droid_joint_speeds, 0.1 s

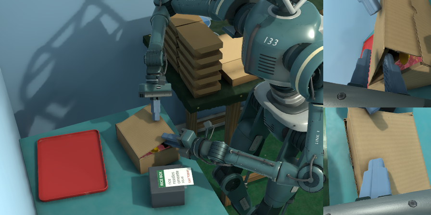R joints 63 65 -83 120 -105 44 -39, 421 -163 133, 28 51 -81, 95 -3 31, 0. L joints 20 28 -55 103 63 -16 72, 432 -63 113, 44 -87 -20, -31 6 -95, 20. Torso joints 451. Base. Camera 1029 1114 1349, -34 -69 -64, -88 47 -4

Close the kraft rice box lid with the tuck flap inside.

[-0.11, 0.00, -0.05, 0.00, -0.14, -0.10, 0.03, 1.00, -0.15, 0.45, 0.17, 0.48, 0.09, -0.05, 0.09, 0.82, 0.000, 0.000, 0.000, 0.00]
